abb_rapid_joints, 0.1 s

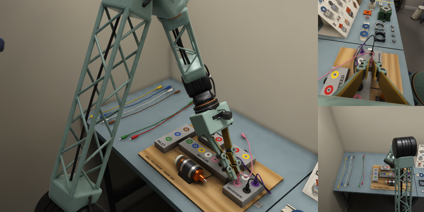R joints 79 26 129 -52 46 145, -62 -551 85, -58 0 -82, 1 100 0, 11. Torso joints 28. Camera -551 133 897, 67 -51 -55, -62 -78 -4
MoveAbsJ [79.5,26.0,129.4,-52.2,45.7,145.3], vmax, fine, tool0;
g_MoveTo 11.0;
Set_torso [27.8];

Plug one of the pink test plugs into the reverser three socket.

MoveAbsJ [79.6,26.9,129.9,-53.2,44.5,146.7], vmax, fine, tool0;
g_MoveTo 0.0;
